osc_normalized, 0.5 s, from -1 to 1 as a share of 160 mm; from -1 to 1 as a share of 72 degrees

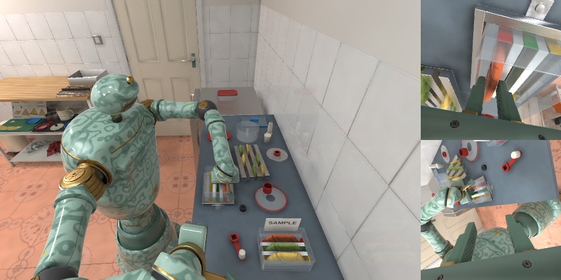R 483 -349 307, -2 71 -71, 0 -71 -71, 46. L 482 51 67, -8 50 -87, -99 -16 0, 19. Base. Camera 574 -596 790, -18 78 -59, 98 20 -4

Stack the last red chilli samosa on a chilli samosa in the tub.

[0.000, 0.000, 0.000, 0.000, 0.000, 0.000, 0.16, -0.001, 0.004, 0.109, -0.003, 0.000, 0.000, 0.66, 0.000, 0.000, 0.000]
